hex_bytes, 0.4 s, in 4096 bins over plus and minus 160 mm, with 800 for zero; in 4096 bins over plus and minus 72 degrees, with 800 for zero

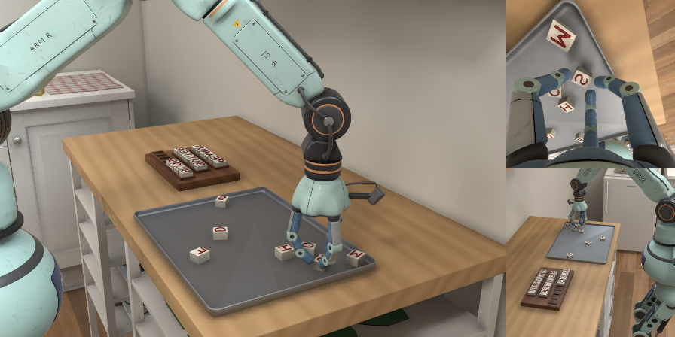R 108 463 859, -1 100 0, -56 0 -83, 32, tips 0 -41 147, 13 8 146, -13 8 146. Base. Camera 1377, 0 33 94, 100 1 0

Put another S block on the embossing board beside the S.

802802871800800800C68800800800800800800800800800800800800
